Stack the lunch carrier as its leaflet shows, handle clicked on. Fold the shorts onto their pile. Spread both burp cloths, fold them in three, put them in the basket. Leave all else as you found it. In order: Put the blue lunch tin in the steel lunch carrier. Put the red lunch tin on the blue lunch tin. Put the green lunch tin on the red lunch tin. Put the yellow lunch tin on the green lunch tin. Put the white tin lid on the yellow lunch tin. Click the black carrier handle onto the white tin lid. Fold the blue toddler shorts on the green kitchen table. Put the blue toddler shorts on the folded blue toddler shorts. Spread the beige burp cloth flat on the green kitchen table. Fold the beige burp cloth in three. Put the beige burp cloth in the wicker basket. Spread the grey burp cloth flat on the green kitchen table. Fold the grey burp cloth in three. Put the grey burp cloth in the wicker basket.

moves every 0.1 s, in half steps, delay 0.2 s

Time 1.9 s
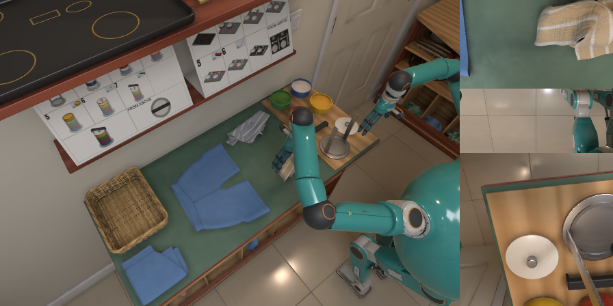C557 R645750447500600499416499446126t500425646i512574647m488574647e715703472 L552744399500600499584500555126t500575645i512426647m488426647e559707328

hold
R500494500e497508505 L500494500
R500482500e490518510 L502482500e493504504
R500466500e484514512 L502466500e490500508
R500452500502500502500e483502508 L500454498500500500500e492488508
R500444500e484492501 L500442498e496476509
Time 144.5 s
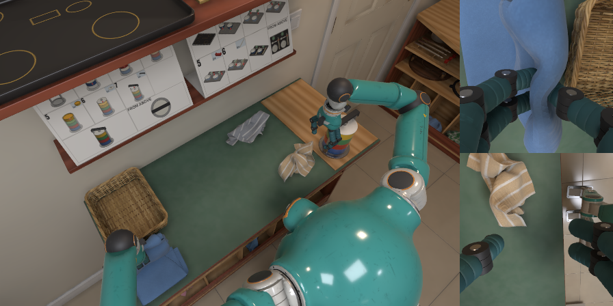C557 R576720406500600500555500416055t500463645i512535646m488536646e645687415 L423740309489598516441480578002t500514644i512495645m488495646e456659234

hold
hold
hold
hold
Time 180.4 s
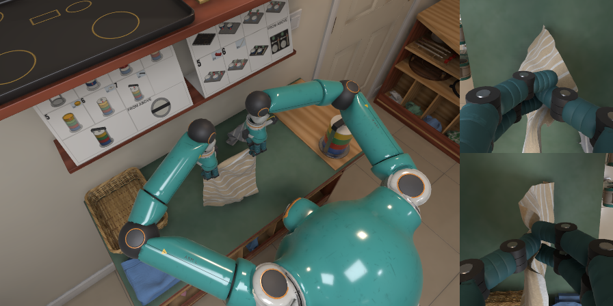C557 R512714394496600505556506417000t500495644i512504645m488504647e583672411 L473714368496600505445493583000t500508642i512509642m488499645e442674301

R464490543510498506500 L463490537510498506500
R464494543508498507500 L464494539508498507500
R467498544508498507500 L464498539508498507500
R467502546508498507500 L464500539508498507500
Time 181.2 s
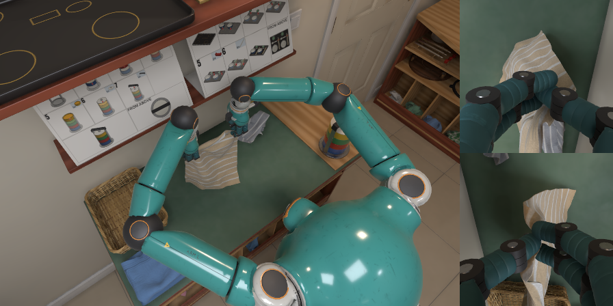C557 R496712414488598518557521421000t500495644i512504645m488504647e576671407 L457712385487598518443478579000t500508642i512509642m488499645e444675307

R486502521 L486502520
R495500507502500502500 L497500507502500502500
hold
L500500498
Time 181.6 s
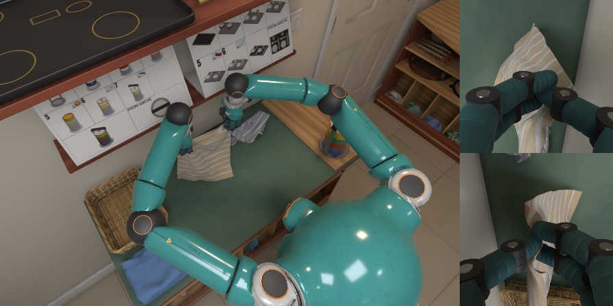C557 R492713420485597520557525421000t500495644i512504645m488504647e573671406 L452713391485597520443475578000t500508642i512509642m488499645e445675309

hold
hold
hold
hold
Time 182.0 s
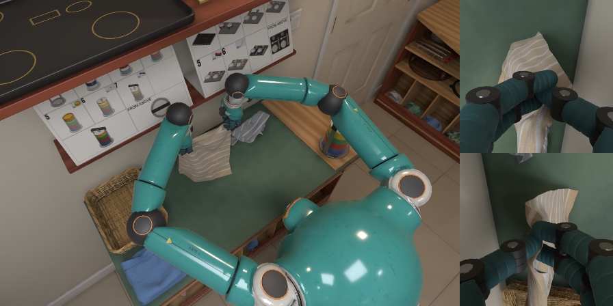C557 R492713420485597521556526422000t500495644i512505645m488504647e574671406 L452713391484597521443474578000t500508642i512509642m488499645e445675308

hold
hold
hold
hold
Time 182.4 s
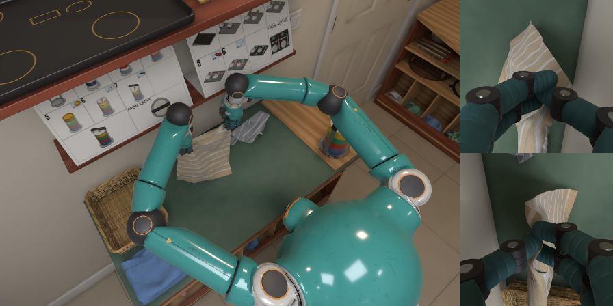C557 R492713420485597521556526422000t500495644i512505645m488504647e574671406 L452713391484597521443474578000t500508642i512509642m488499645e445675308

hold
hold
hold
hold
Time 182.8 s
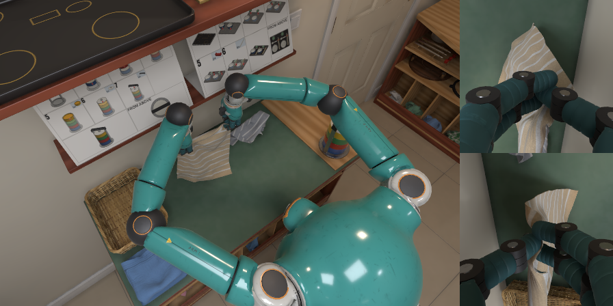C557 R492713420485597521556526422000t500495644i512505645m488504647e574671406 L452713391484597521443474578000t500508642i512509642m488499645e445675308

hold
hold
hold
hold
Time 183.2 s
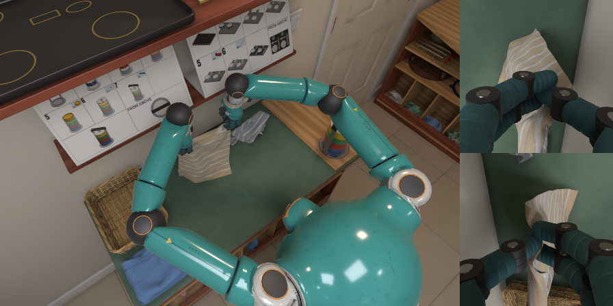C557 R492713420485597521556526422000t500495644i512505645m488504647e574671406 L452713391484597521443474578000t500508642i512509642m488499645e445675308

hold
hold
hold
hold
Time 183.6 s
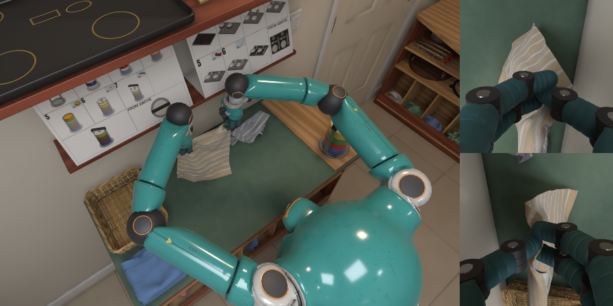C557 R492713420485597521556526422000t500495644i512505645m488504647e574671406 L452713391484597521443474578000t500508642i512509642m488499645e445675308

hold
hold
hold
hold
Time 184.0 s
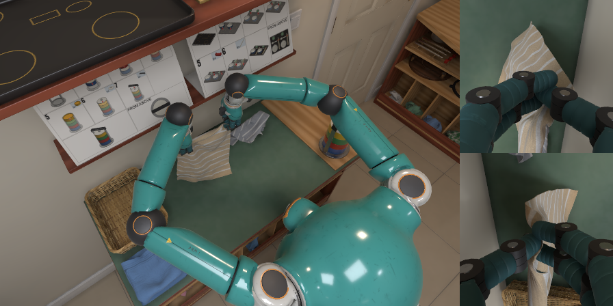C557 R492713420485597521556526422000t500495644i512505645m488504647e574671406 L452713391484597521443474578000t500508642i512509642m488499645e445675308

hold
hold
hold
hold
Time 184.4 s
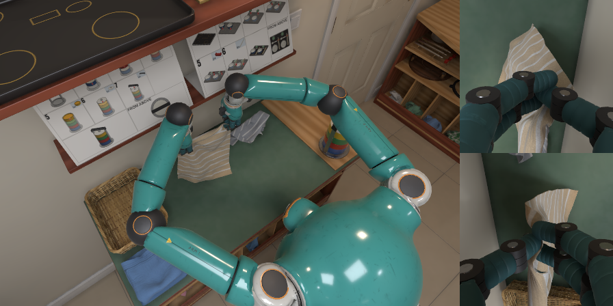C557 R492713420485597521556526422000t500495644i512505645m488504647e574671406 L452713391484597521443474578000t500508642i512509642m488499645e445675308

hold
hold
hold
R495512507507500505500 L495510507507500505500
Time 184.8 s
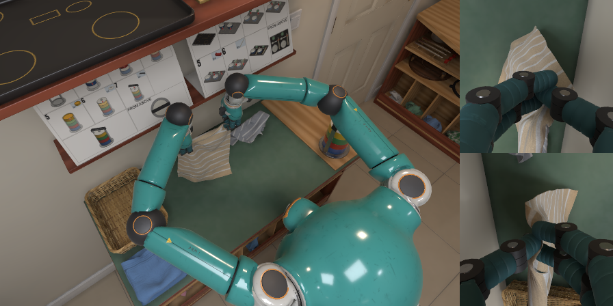C557 R492713420485597521556526422000t500495644i512505645m488504647e574671406 L452713391484597521443474578000t500508642i512509642m488499645e445675308

R489524515512500510500 L489522517514500509500
R491530516515500511500 L489532517517500511500
R494532510517500513500 L494532510517500513500
R505532495 L505530493
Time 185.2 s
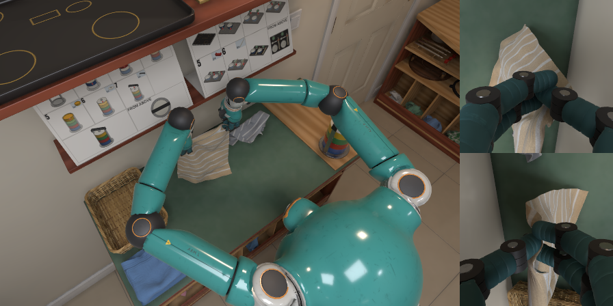C557 R490717422480594528555535424000t500495644i512505645m488504647e576674408 L451717394479594529445465576000t500508642i512509642m488499645e443678307

R516530478505500503500 L516530478
R522528471 L520528469
R524526468 L523528466500500500500
R524526468 L523526466
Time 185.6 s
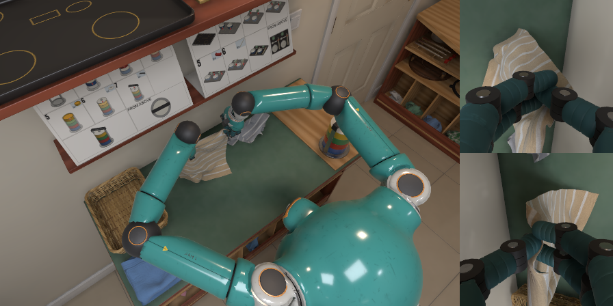C557 R493724419476591533553541426000t500495644i512505645m488504647e580677411 L453723390476591533446459574000t500508642i512509642m488499645e441681302

R524528468e514504509 L523528466
R523532466498500498500 L523532466
R525538464 L523538466
R525540466 L525540466498500498500e494506481
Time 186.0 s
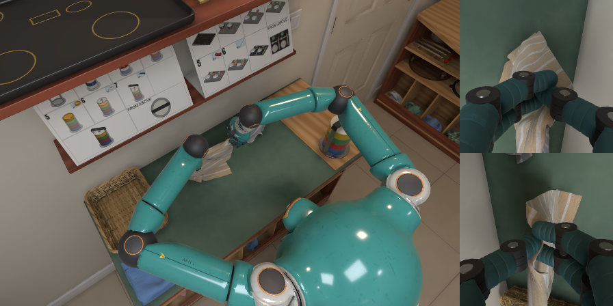C557 R498730411476591533554541426000t500495644i512505645m488504647e583679413 L458730382476591533446459574000t500508642i512509642m488499645e439684297

R525542466 L525544466
R525542466498500498500 L525542466
R525544466 L525544464498500498500
R525544466 L525546464
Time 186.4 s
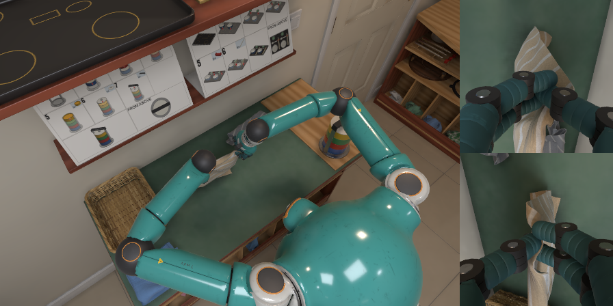C557 R504739403477592532554539425000t500495644i512505645m488504647e585683414 L464739375477592532446460574000t500508642i512509642m488499645e438686293

R525544464498500498500 L525544466
R525544464 L525544466
R525544466 L525544466498500498500
R525544466500500498500 L525544466
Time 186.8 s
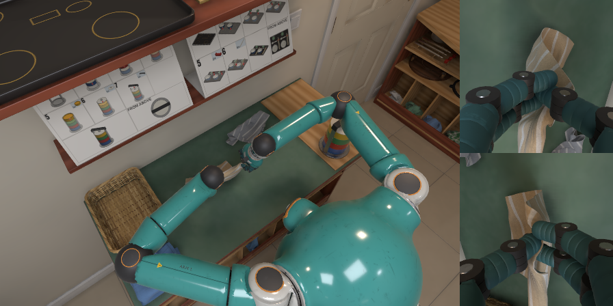C557 R509749396477592531554538425000t500495644i512505645m488504647e586688415 L470749367477592531446461574000t500508642i512509642m488499645e437690290

R523542466 L523542466498500498500
R522542469498500498500 L521542467
R520538471495498497500 L522540471497500497500
R522540471 L523540472495500497500
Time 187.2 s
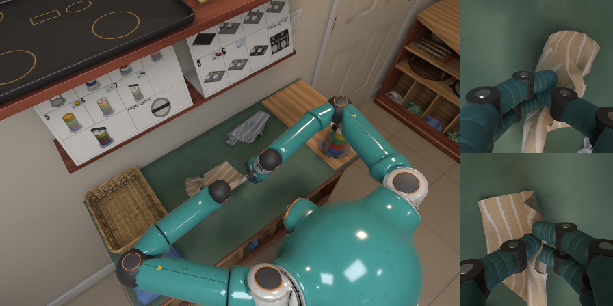C557 R514758388478593530554537425000t500495644i512505645m488504647e586694415 L475758359478593530445463575000t500508642i512509642m488499645e436695288

R520538471498500498500 L520540471
R520540471495500497500 L520540471498500498500e501518496
R520538471 L520538471497500497500
R522538471498500498500 L522538471495500497500
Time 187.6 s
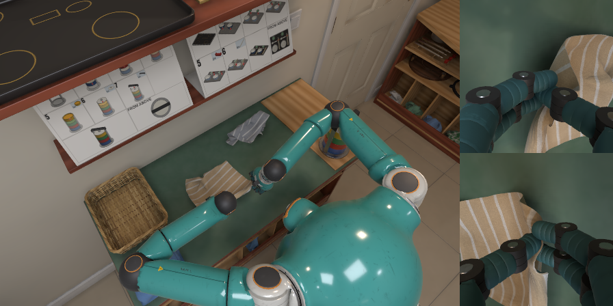C557 R519767382480594527555534424000t500495644i512504645m488504647e586700415 L480767353480594528445466576000t500508642i512509642m488499645e437700287

R522540471497500497500 L522540471
R519534475 L519534473498500498500
R516528478498500498500 L516528478497500497500
R514524479495500497500 L514526480495500497500
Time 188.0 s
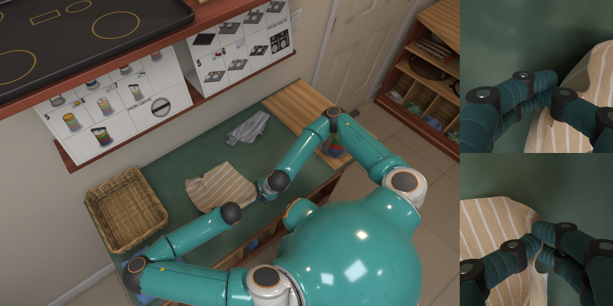C557 R524775375482595526556531423000t500495644i512504645m488504647e585705413 L484775346481595526444468577000t500508642i512509642m488499645e437706287

R512522481495500497500 L512524481
R513522483 L513522483498500498500
R513522483498500498500 L513520483497500497500
R513520483495500497500 L512520481495500497500
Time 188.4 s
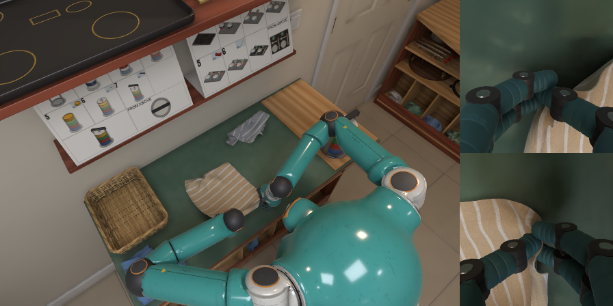C557 R527780371483596523556529422000t500495644i512504645m488504647e584709413 L487780342483596523443471577000t500508642i512509642m488499645e438710286

R511516485 L511518483
R506510490498500498500 L506510490
hold
hold
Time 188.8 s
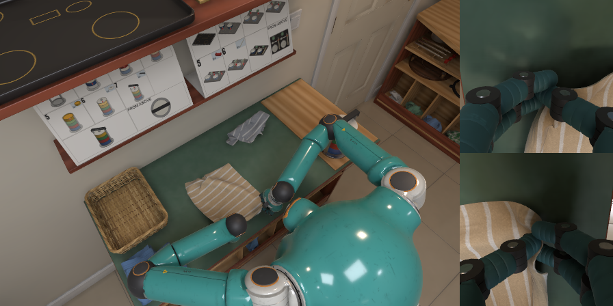C557 R529784368485597521557526422000t500495644i512504645m488504647e584712412 L490784339484596521443474578000t500508642i512509642m488499645e438713285

hold
R502500502 L498500500
Rt500520487i500486492m500481489 L496498499t500484491i500507495m500514492
R502500502t500500497i500503499m500501497 Lt500500499i500487502m500496499
Rt500481501i500519501m500519500 Lt500517502i500471504m500478501
Rt500476502i500523502m500524500 Lt500522503i500466504m500474502
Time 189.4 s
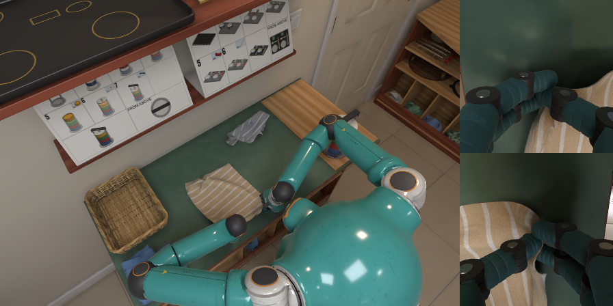C557 R529784368485597521557526422000t500495644i512504645m488504647e585712412 L489783339484596521443474578000t500508642i512508642m488499645e438713285

Rt500475503i500522502m500524501 Lt500523504m500475502
Rt500488501i500512501m500512500 Lt500511502m500487501
R500484502498500498500t500496500i500504500m500504500 L498486500497500497500m500495500e497480503
R501460506493500495500t500501500 L496462501492500493500
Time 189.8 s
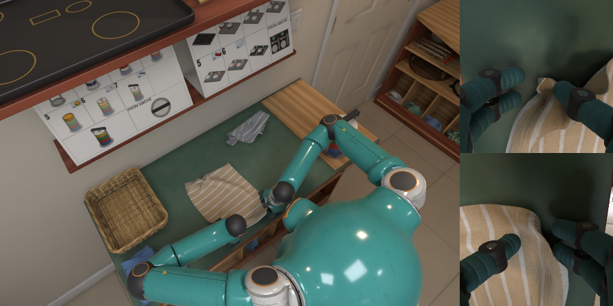C557 R530784368485597521557526422037t500472646i512526647m488527647e585712412 L489783339484596521443474578036t500528645i512476647m488474647e438712285

R499442515490500492500 L490442508490502492500t500499500m500501500
R493434524490500492500 L480432519488502492500
R484434538490500492500 L470432529488500492500
R478440550490500492500 L461440537490500494500
